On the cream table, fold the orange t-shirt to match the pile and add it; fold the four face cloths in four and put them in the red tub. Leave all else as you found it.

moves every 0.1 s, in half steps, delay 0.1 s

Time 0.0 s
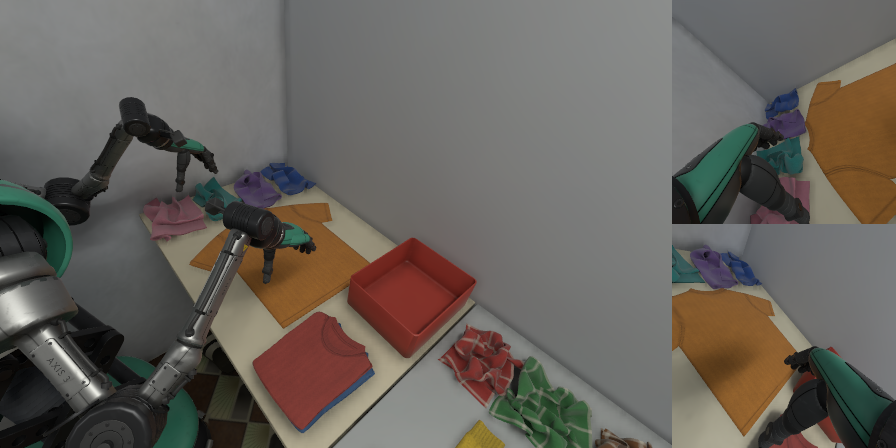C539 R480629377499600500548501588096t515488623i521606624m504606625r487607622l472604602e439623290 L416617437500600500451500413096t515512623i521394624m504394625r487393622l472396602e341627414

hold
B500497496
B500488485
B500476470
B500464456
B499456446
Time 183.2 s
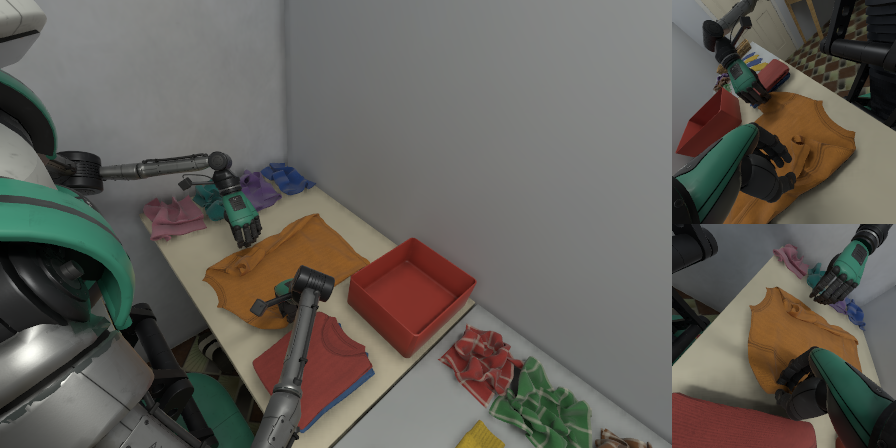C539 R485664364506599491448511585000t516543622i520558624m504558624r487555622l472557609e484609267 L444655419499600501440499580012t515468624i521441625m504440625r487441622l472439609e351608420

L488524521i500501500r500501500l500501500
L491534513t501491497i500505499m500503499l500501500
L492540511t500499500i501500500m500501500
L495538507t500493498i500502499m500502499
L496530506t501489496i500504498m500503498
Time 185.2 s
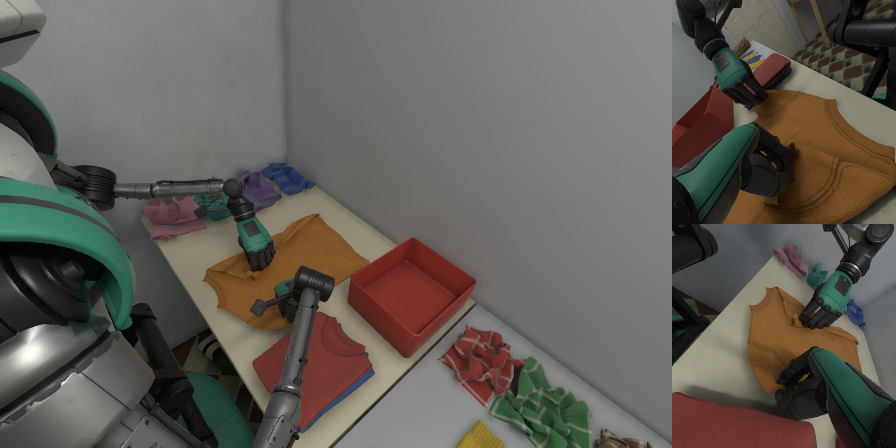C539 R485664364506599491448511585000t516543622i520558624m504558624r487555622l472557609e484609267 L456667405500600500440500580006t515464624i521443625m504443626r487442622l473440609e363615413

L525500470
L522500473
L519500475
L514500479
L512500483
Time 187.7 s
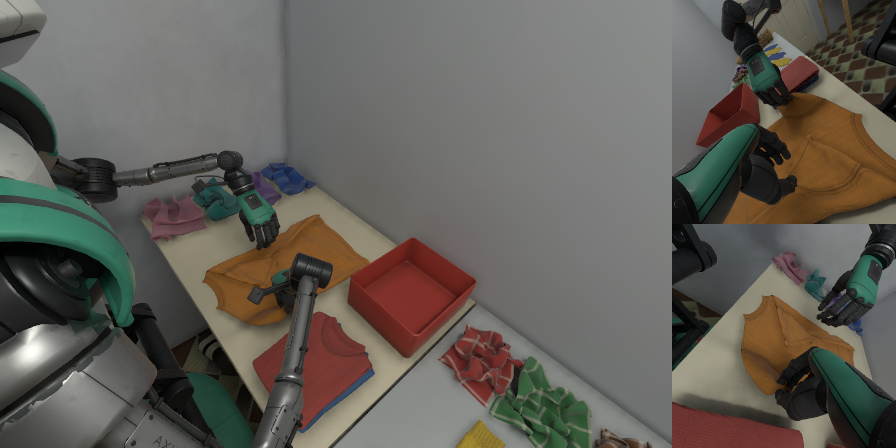C539 R483656367506599491446511584000t516543622i520558624m504558624r487555622l472557609e486609270 L457647414500600500426500568025t515473624i521434625m504433626r487433622l472431609e360611418

R488472517 L491488572500486500500i500499500r500499500
R487472520500498500500 L495494570500484500500t500501500i500498500r500499500l500498500
R485474523497496499500 L502498571500484500500
R480474528496496497500 L507500577500484500500t500502500m500499500r500498500
R476474532494498496500 L514500582500482500500i500499500l500499500
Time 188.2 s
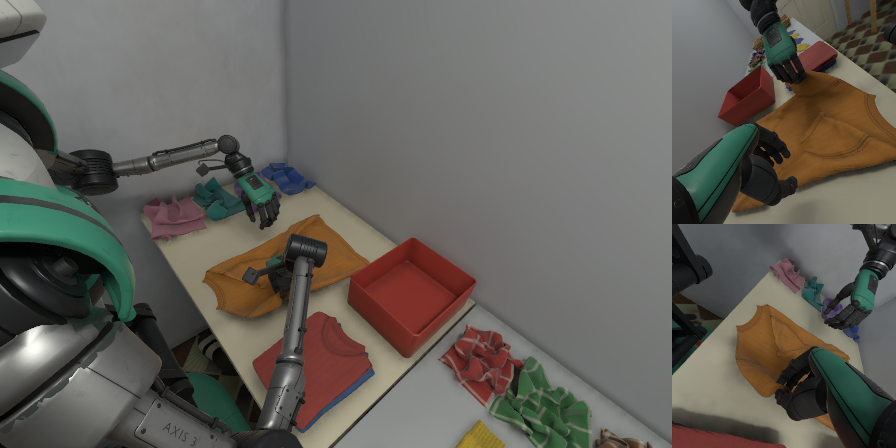C539 R479649372507599490444512582000t516543622i520558624m504558624r487555622l472557609e487610277 L456646433500600499418500557028t515474624i521431625m504432626r487431622l472429609e361608422

R475474535493498495500 L518500585503480501500i500499500m500498500l500499500
R472476538490498494500 L520498581503480501500
R470480539490498494500 L520498577502482499500
R470484539491498496500 L520498568500484500500
R471490537493498495500 L520500557502486499500
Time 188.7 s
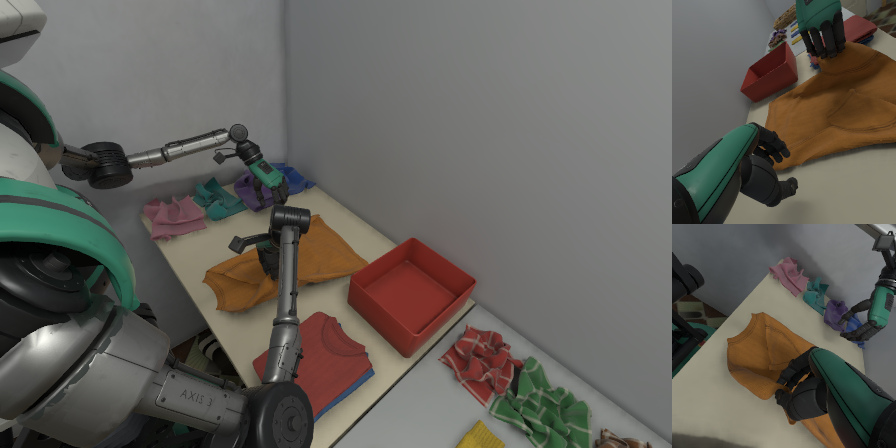C539 R472644381512598482444521580000t516543622i520558624m504558624r487555622l472557609e487611291 L461646453500600499410500543030t515475624i521431625m504430626r487430622l472428609e370604425

R471498537493498495500 L518500545502490499500
R471504537493500495500 L518502536502490499500
R470510539493500495500 L515502530500492500500
R470516539493500495500 L514504529500492500500
R470520539493500495500 L514504524502492499500
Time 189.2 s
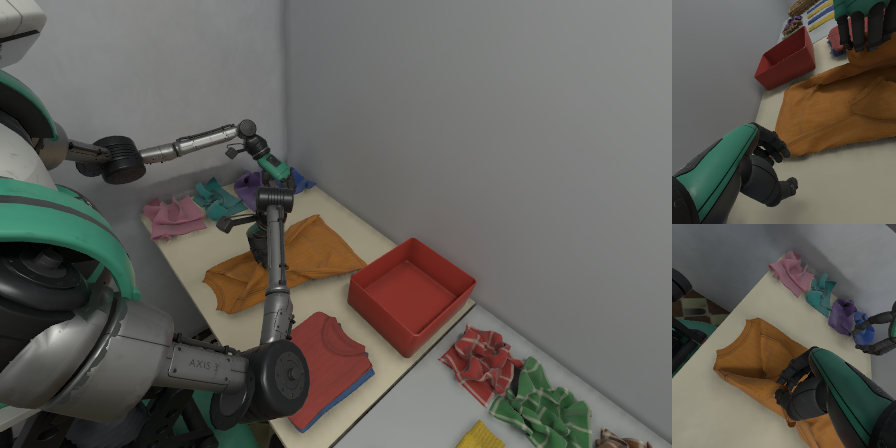C539 R466646390517596476445529578000t516543622i520558624m504558624r487555622l472557609e484611305 L466646462499600499407500536030t515475624i521431625m504430626r487430622l472428609e377601426

R471522537495500494500 L513502522502494499500
R474524533495500494500 L508502516500496500500
R477524529496500496500 L508500512
R479526526496500496500 L505500506502498499500
R481528525496500496500 L504500504
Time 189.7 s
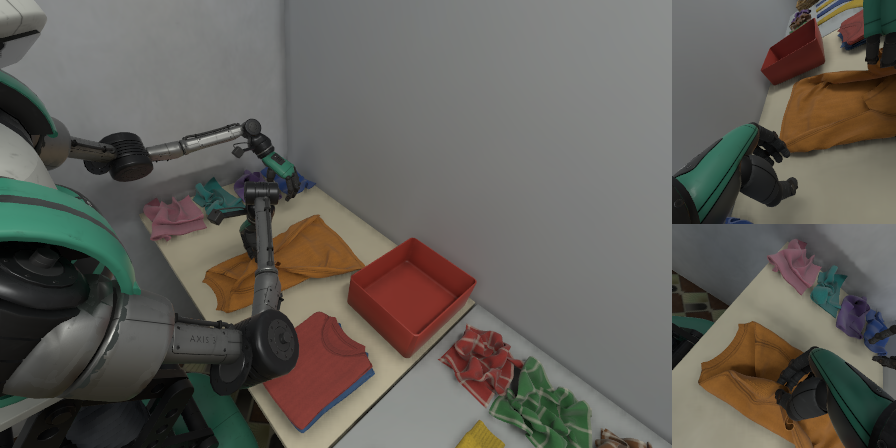C539 R460652399521593470446536576000t516543622i520558624m504558624r487555622l472557609e479610315 L468647466500600499406500533030t515475624i521431625m504430626r487430622l472428609e380599427

R482532522496500496500 L504500503
R482534522496500496500 L504498503
R485534519496500497500
R487530518496500497500 L501500502
R492524511
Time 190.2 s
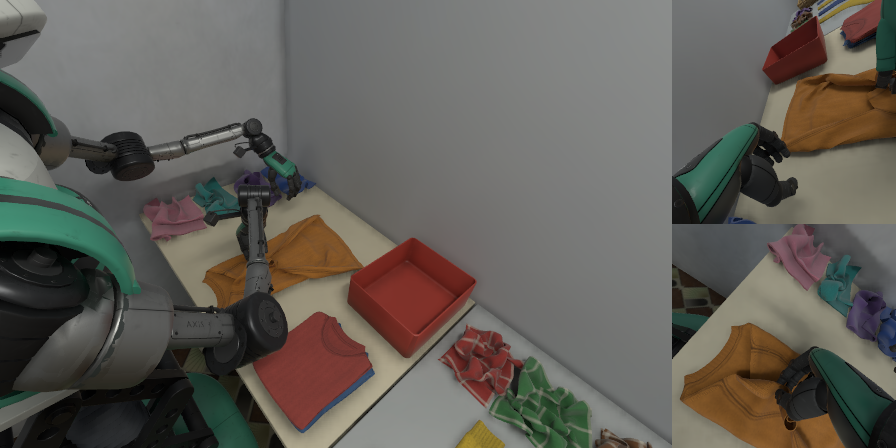C539 R456660404524591466448541574000t516543622i520558624m504558624r487555622l472557609e474610322 L469647467500600500405500532030t515475624i521431625m504430626r487430622l472428609e381599427

R495514507
R497508504 L502498499
hold
hold
hold
R502490495
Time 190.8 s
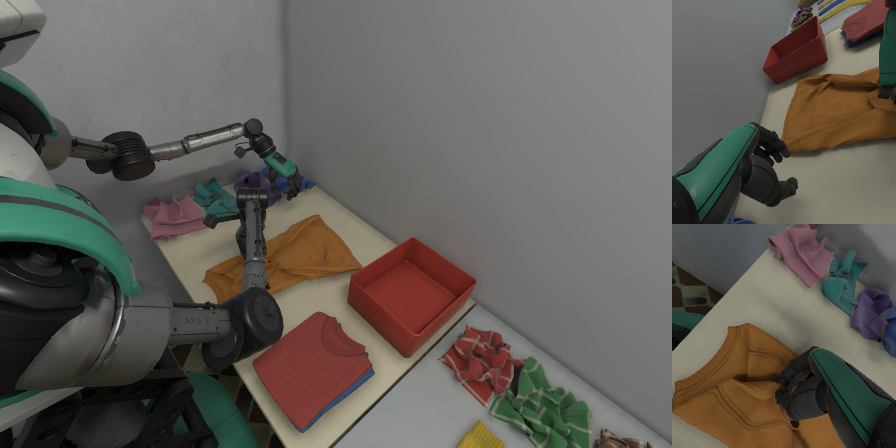C539 R455662405524591466448542574000t516543622i520558624m504558624r487555622l472557609e473610323 L469647467500600500405500532030t515475624i521431625m504430626r487430622l472428609e382599427

R506480490501500502500
R513466482504500503500
R519456475506500504500
R522450469507500505500
R526452467508500507500
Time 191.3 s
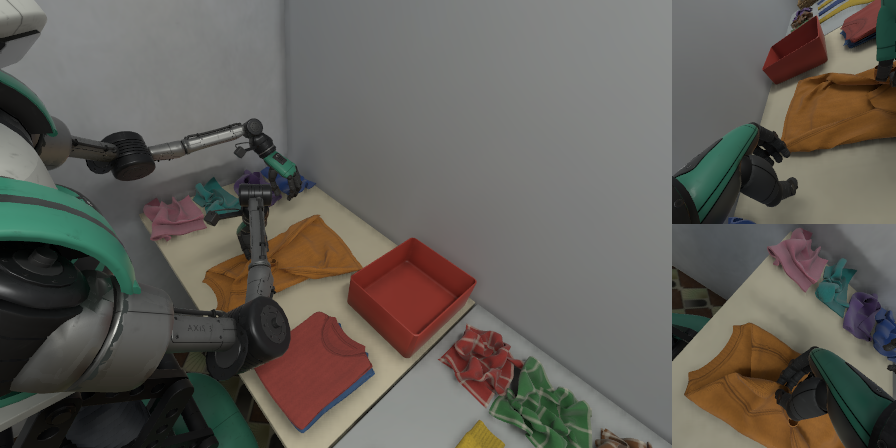C539 R458654400522593470447537576000t516543622i520558624m504558624r487555622l472557609e478610317 L469647467500600500405500532030t515475624i521431625m504430626r487430622l472428609e382599427

R527462464508500507500
R529472463507500505500
R528484462507500505500
R530494461505500506500
R531500455507500505500
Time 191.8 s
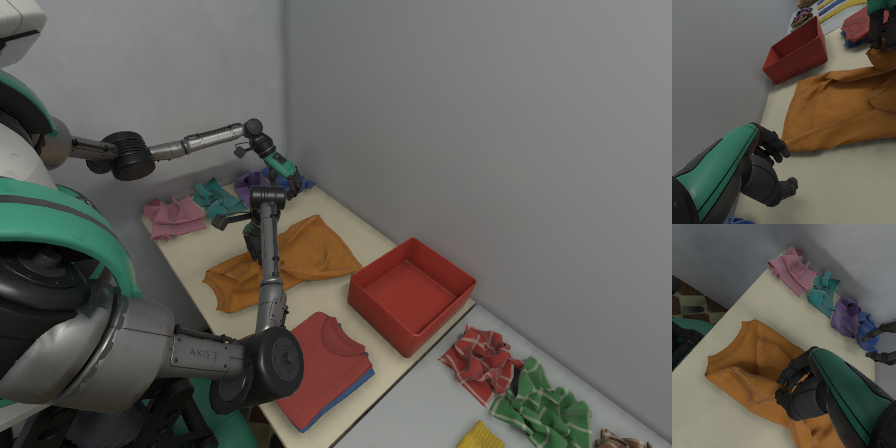C539 R465648391517596477445529578000t516543622i520558624m504558624r487555622l472557609e484611304 L469647467500600500405500532030t515475624i521431625m504430626r487430622l472428609e382599427

R535500454508500507500
R536498451508500507500
R536498451508500507500
R531500455507500505500
R530502461506500504500
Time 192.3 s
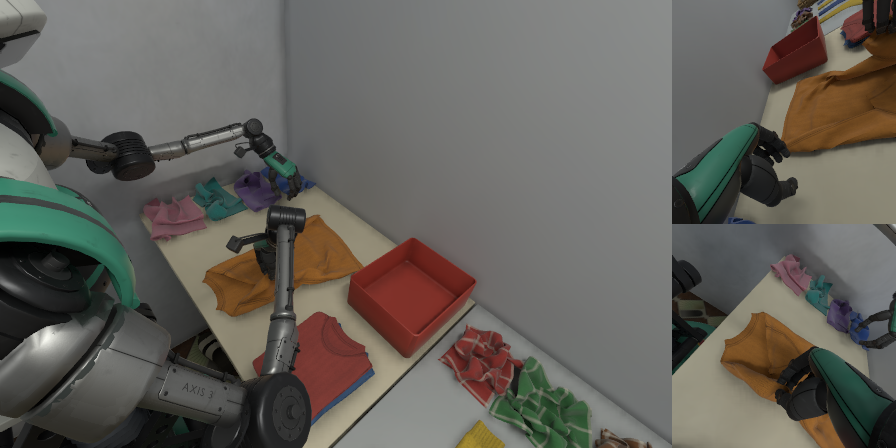C539 R473648380511598484443519580000t516543622i520558624m504558624r487555622l472557609e487611288 L469647467500600500405500532030t515475624i521431625m504430626r487430622l472428609e382599427

R527504464504500504500
R525510465504500504500
R525518465504500504500
R524524468504500504500
R521526470504500503500
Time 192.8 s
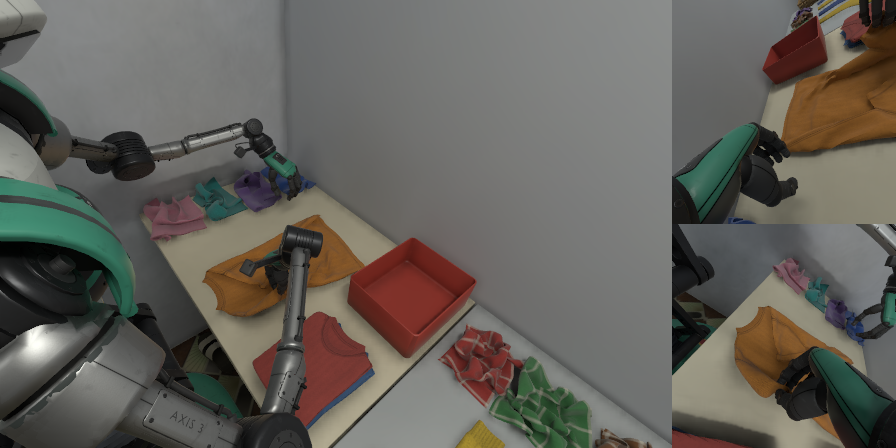C539 R480651371508599489442514581000t516543622i520558624m504558624r487555622l472557609e488609276 L469647467500600500405500532030t515475624i521431625m504430626r487430622l472428609e382599427

R516526474504500503500
R513522480
R510514488
R504502498
R496494506
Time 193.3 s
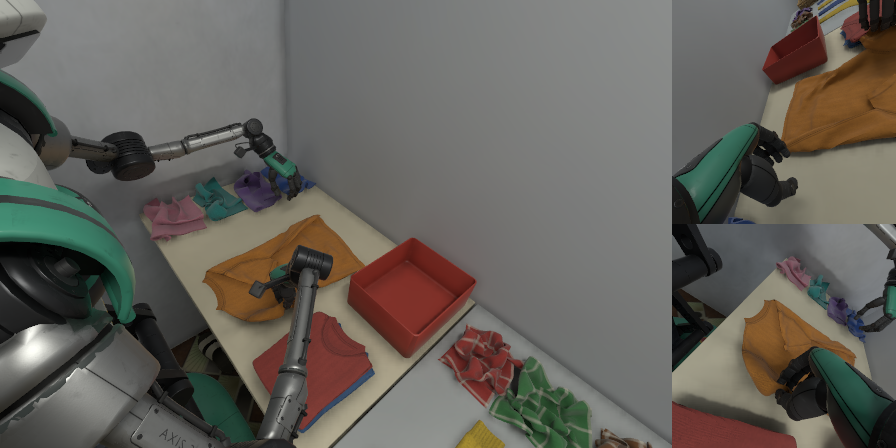C539 R482655367506599490442512581000t516543622i520558624m504558624r487555622l472557609e487608271 L469647467500600500405500532030t515475624i521431625m504430626r487430622l472428609e382599427

R487484515499500498500
R483478520496500496500
R479474526494500496500
R478476529494500496500
R477480529494500496500
